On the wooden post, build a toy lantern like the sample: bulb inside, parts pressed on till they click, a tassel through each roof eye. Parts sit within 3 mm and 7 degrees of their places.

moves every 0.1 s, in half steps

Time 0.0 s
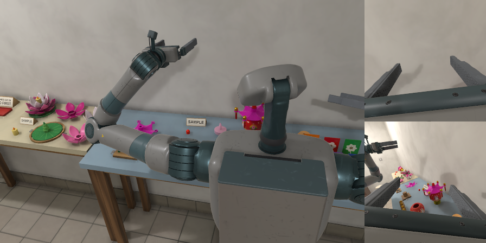C534 R619655495425507566563538568128e694714400 L484613551541507591591489460128e404674498

R500498498 L500498498
B499502500
B495509500
B490518500
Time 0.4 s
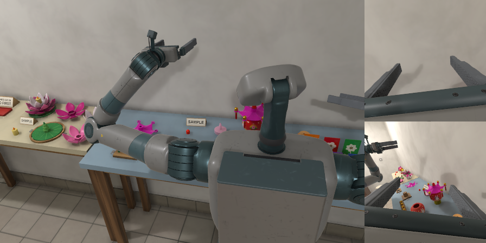C534 R617655495425507566563538568128e692713400 L483613551541507591591489460128e402674497

B485528500
B480537500
B476545500
B473551500
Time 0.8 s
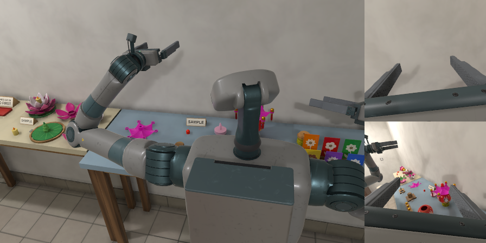C534 R599655491425507566563538568128e677713396 L464613546541507591591489460128e386674493

B470555501
B468559501
B467561500
B467563500
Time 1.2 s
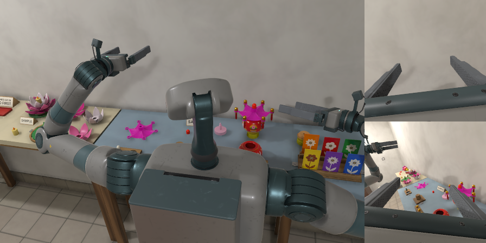C534 R571655484425507566563538568128e650713390 L436613540541507591591489460128e360674487

B467562500
B468560500
B469557500
B472552501
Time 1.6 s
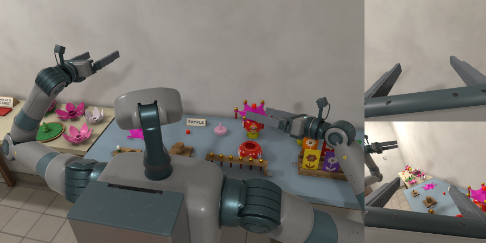C534 R544655478425507566563538568128e622713384 L409613534541507591591489460128e332674481

B475546501
B479538500
B484530500
B489521500
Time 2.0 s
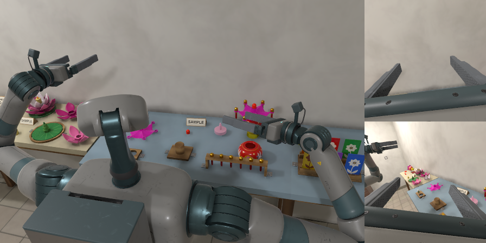C534 R527654474425507566563538568128e604714380 L392613530540507591591489460128e314674476

B494512500
hold
hold
hold
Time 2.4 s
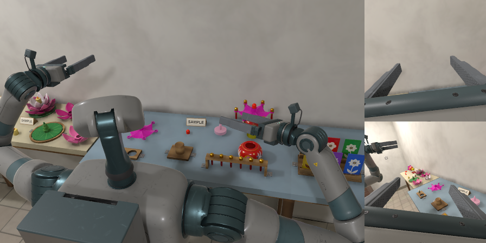C534 R525655474425507566563538568128e600714379 L391613530541507591591489460128e310674476

hold
hold
hold
hold
hold
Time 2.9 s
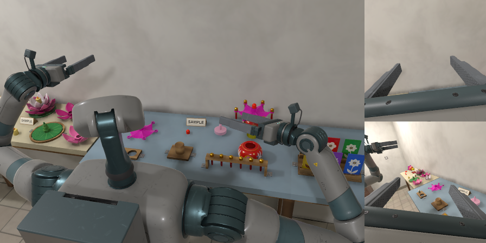C534 R525655474425507566563538568128e600713379 L390613529540507591591489460128e310674476

R511504504498502498460 L499510504498500500460
R524510512 L496526513496500503460
R550522530491506493500 L490558526488498504460
R572534545486510490500 L488586537483496507460
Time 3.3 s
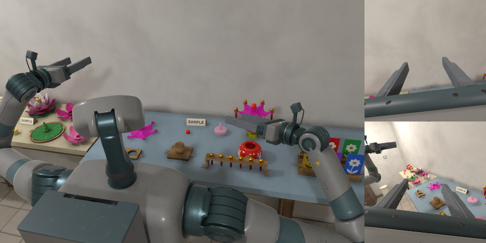C534 R528656476426509566564538567088e601713379 L390617531540510591591489461087e310676474

R595544559479516485500 L491614540473496511460
R606552565475520484500 L496632535468494514481
R613556566472524480500 L502644524462494516500
R613558566468526477500 L508648511458492517500
